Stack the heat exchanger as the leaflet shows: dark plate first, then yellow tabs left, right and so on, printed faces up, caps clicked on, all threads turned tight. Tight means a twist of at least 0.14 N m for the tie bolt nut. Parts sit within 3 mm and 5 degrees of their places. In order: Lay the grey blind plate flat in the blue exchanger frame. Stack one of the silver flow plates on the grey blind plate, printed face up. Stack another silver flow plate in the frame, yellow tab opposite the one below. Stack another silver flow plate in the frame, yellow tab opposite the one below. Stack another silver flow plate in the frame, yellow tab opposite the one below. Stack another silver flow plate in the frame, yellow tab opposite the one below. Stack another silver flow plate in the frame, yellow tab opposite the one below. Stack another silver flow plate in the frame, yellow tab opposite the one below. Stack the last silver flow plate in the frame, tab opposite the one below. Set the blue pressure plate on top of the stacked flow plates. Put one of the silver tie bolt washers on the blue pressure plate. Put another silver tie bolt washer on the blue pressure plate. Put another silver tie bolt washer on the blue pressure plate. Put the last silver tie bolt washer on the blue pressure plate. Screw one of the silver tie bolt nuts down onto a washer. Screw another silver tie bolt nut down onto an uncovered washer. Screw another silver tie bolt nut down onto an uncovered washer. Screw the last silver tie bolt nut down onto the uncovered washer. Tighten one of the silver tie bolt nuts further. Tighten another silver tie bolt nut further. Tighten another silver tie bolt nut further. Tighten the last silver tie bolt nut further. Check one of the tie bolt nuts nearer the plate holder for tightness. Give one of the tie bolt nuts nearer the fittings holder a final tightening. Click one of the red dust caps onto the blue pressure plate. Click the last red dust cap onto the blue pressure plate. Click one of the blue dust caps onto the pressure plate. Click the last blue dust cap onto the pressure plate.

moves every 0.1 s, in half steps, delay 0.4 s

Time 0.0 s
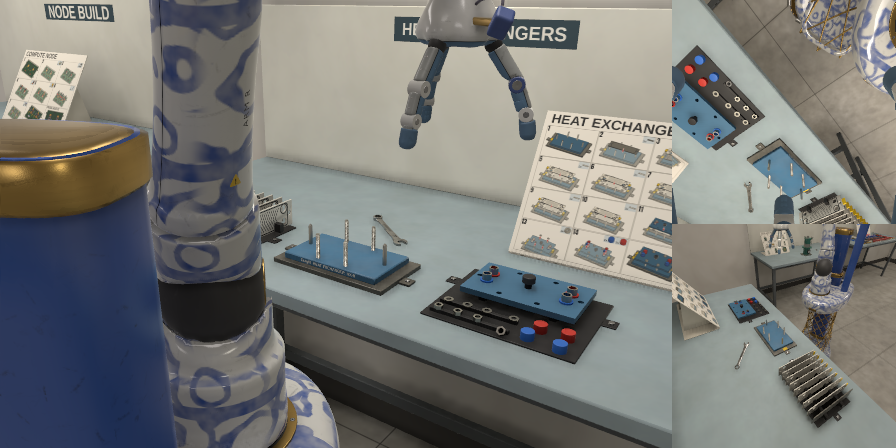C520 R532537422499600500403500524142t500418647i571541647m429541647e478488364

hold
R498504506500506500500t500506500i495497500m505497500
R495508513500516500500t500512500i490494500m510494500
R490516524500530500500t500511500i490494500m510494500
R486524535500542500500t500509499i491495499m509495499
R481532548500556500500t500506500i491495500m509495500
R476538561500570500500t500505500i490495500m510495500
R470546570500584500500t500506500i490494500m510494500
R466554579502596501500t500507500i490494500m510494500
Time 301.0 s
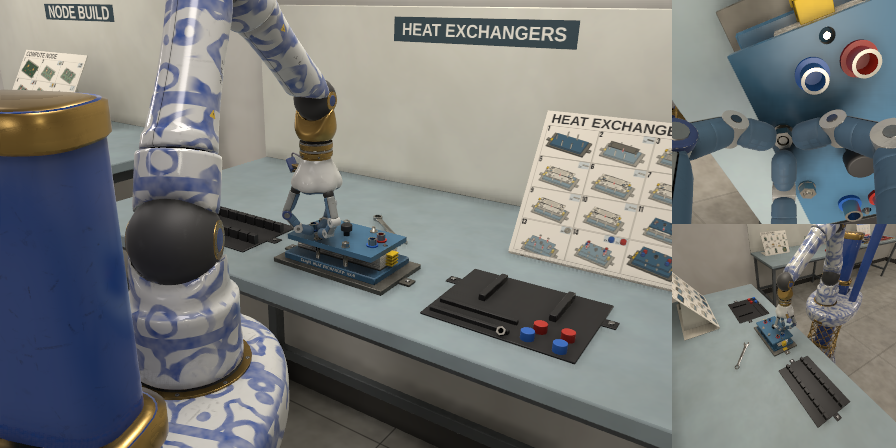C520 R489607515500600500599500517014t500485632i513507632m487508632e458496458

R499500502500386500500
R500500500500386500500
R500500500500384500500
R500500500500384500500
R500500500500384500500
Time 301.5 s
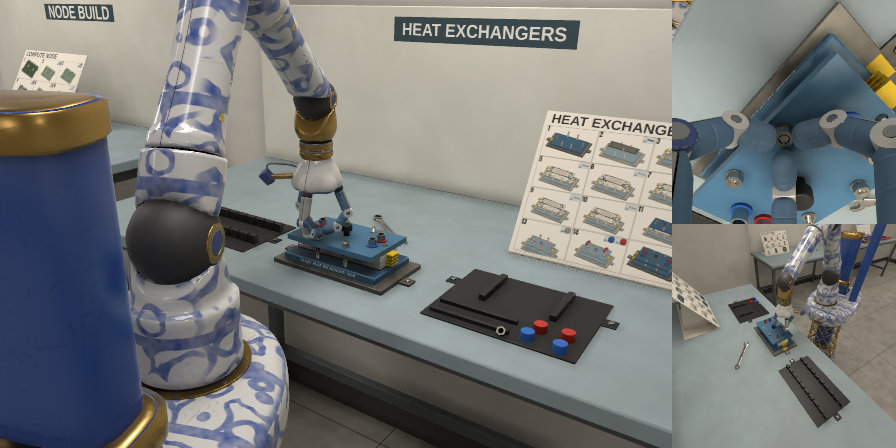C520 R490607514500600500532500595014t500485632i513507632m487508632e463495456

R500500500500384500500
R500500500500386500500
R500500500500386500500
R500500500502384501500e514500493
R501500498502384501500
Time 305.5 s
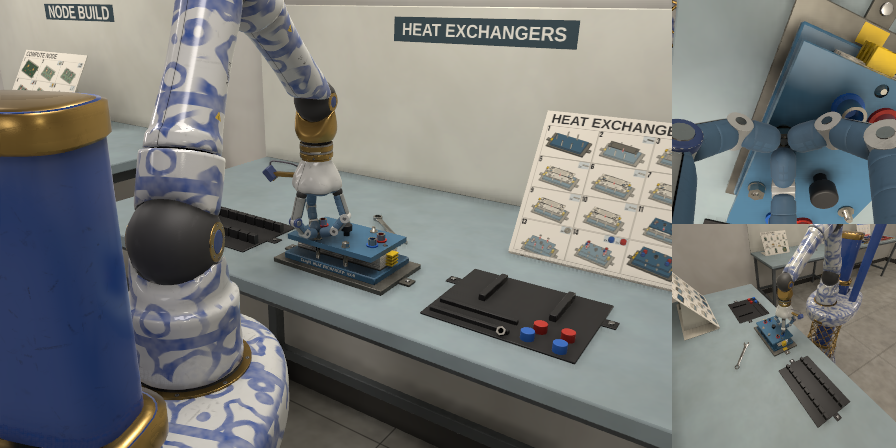C520 R489607514500600500577500564008t500488632i510506632m490506632e460496458

R500500500500614500500
R500500500500616500500
R500502500500614500500
R502500501500614500500
R502500501500614500500
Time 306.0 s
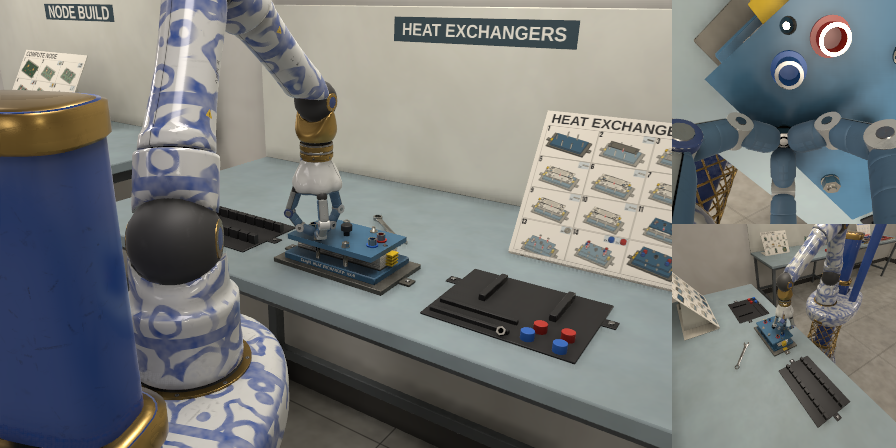C520 R489607514500600500593500464008t500488632i510506632m490505632e454497460

R500500500500614500500
R500500500501606498500
R500500500500568500500i493494494m508498495
R500500500500526500500
Rt500504497i494495495m506498496
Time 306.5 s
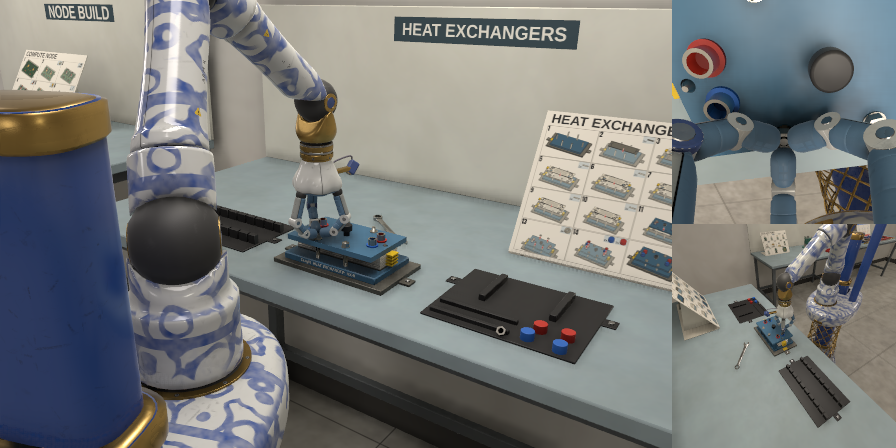C520 R489607514499600500524500403008t500488632i510506632m489505632e447499463

Ri496496496m505499497
Rt500503498i497497497m504499498
R502500501500496500500t500501499i499499499m501500499
R502500501500488500500t500499500i501500500m499500500
R500500500500466500500t500498500i501501500m499501500
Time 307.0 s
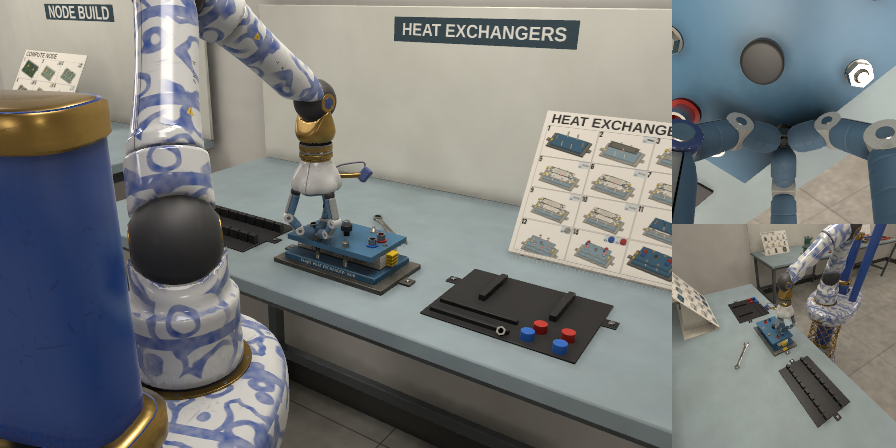C520 R489608514500600500462500407008t500488632i510506632m490506632e443500465

R500498500500442500500t500497500i502501500m498501500
R500498500498416499500i502501500
R500498500498396499500t500498500i502501500m498501500
R500498500500386500500
R500498500500386500500
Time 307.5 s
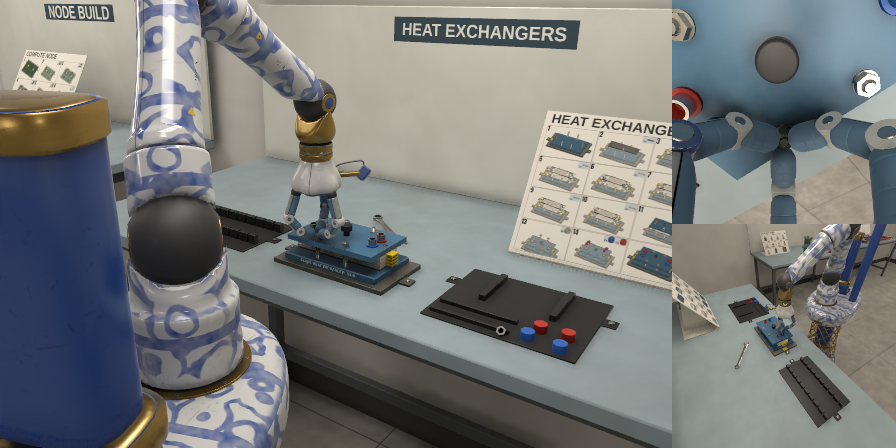C520 R489608515500600500480500402010t500487632i511506632m489506632e444500464

R500500500500384500500
R500500500500384500500
R500498500500384500500
R500498500500386500500
R500500500500386500500
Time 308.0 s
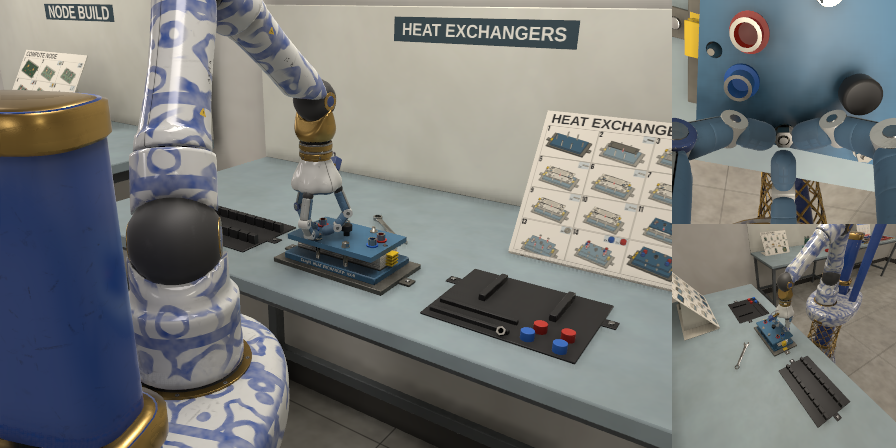C520 R489607515500600500570500429014t500485632i513507632m487507632e451498461

R502500501500386500500
R500500500500384500500
R500498500500384500500
R500498500500386500500
R500500500500386500500
